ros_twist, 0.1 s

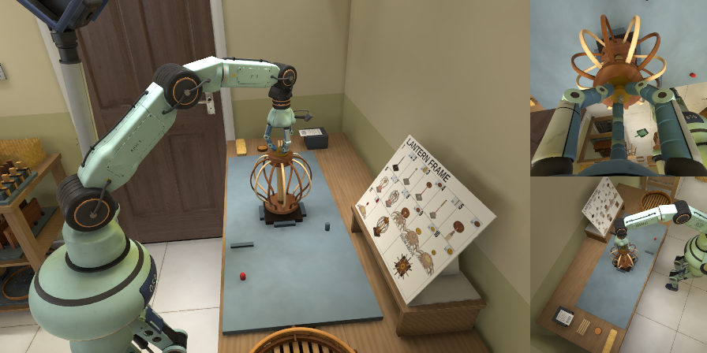R 527 328 301, -2 -1 -100, -67 -74 2, 23, tips 0 -16 146, 17 10 147, -20 11 146. Base. Camera 408 -765 851, 4 85 -52, 100 -8 -5

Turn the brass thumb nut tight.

twist: {linear: {x: 0.000, y: 0.000, z: 0.000}, angular: {x: 0.00, y: 0.00, z: 0.00}}
gripper: {position: 0.024}
thumb: {thumb_x: 0.000, thumb_y: -0.031, thumb_z: 0.001}
index: {index_x: 0.032, index_y: 0.010, index_z: 0.001}
middle: {middle_x: -0.031, middle_y: 0.011, middle_z: 0.000}
cmd_vel: {linear: {x: 0.000, y: 0.000}, angular: {z: 0.00}}
